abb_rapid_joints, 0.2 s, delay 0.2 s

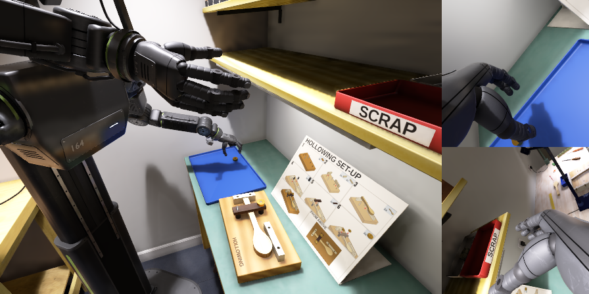R joints 143 40 -120 133 -133 69 22, 515 -80 646, 74 65 -16, 59 -75 -30, 81, tips 13 -10 103, 18 89 104, 3 90 105, -11 90 102, -24 88 86. L joints -40 31 29 103 23 -34 20, 293 533 120, 10 13 -99, -89 -44 -14, 56, tips 12 -5 104, 20 -74 106, 5 -73 105, -8 -34 56, -18 -33 50. Torso joints 919. Base. Camera 619 -371 703, -34 80 -49, 93 35 -8
T_ROB_R: MoveAbsJ [142.6,40.1,-120.3,133.5,-133.4,68.5,22.1], vmax, fine, tool0;
T_ROB_R: g_MoveTo 80.6;
T_ROB_R: Set_thumb [12.5,-10.4,103.3];
T_ROB_R: Set_index [17.8,89.0,104.3];
T_ROB_R: Set_middle [3.3,89.6,105.3];
T_ROB_R: Set_ring [-10.6,89.9,102.2];
T_ROB_R: Set_little [-23.6,87.9,85.8];
T_ROB_L: MoveAbsJ [-40.5,30.6,28.7,103.5,23.3,-34.0,19.7], vmax, fine, tool0;
T_ROB_L: g_MoveTo 56.0;
T_ROB_L: Set_thumb [12.3,-5.0,104.5];
T_ROB_L: Set_index [19.8,-73.9,105.6];
T_ROB_L: Set_middle [4.8,-73.3,105.1];
T_ROB_L: Set_ring [-8.3,-33.5,55.8];
T_ROB_L: Set_little [-18.0,-32.8,50.4];
Set_torso [919.3];
Set_base [0.0,0.0,0.0];

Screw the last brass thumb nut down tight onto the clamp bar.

T_ROB_L: MoveAbsJ [-31.5,28.1,34.5,94.8,20.1,-44.9,28.4], vmax, fine, tool0;
T_ROB_L: Set_thumb [12.3,-4.8,104.5];
T_ROB_L: Set_index [19.8,-74.0,105.6];
T_ROB_L: Set_middle [4.8,-73.4,105.1];
T_ROB_L: Set_ring [-8.3,-33.4,55.8];
T_ROB_L: Set_little [-17.8,-32.9,50.5];
Set_base [0.0,-0.1,0.0];
